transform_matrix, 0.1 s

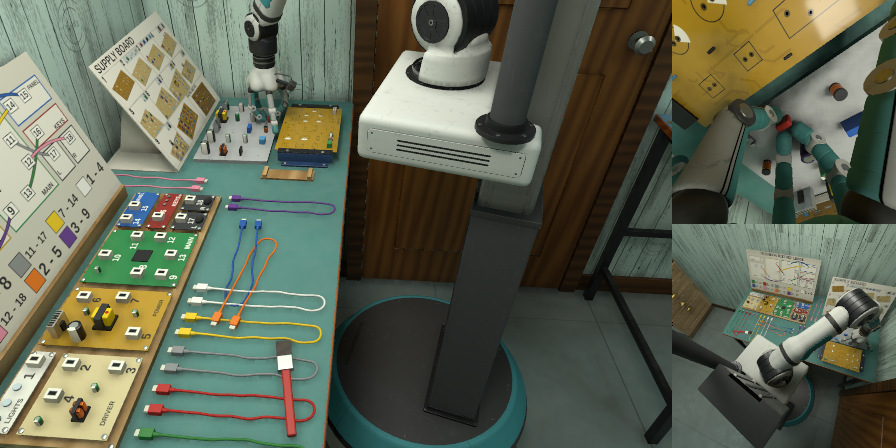R 567 -268 808, 0 0 -100, 96 28 0, 17, tips 0 -16 146, 113 -37 129, 9 13 147, -10 14 146, -113 -37 129. Base. Camera -31 914 1461, 24 -74 -62, -95 -32 1
matrix: -0.280 0.960 -0.001 0.567 0.960 0.280 0.001 -0.268 0.001 -0.001 -1.000 0.808; gripper: 0.017; thumb: 0.000 -0.016 0.146; index: 0.113 -0.037 0.129; middle: 0.009 0.013 0.147; ring: -0.010 0.014 0.146; little: -0.113 -0.037 0.129
base: 0.000 0.000 0.000

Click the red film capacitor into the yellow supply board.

matrix: -0.280 0.960 -0.001 0.567 0.960 0.280 0.001 -0.268 0.001 -0.001 -1.000 0.807; gripper: 0.010; thumb: 0.000 -0.012 0.146; index: 0.114 -0.037 0.128; middle: 0.007 0.010 0.147; ring: -0.007 0.011 0.146
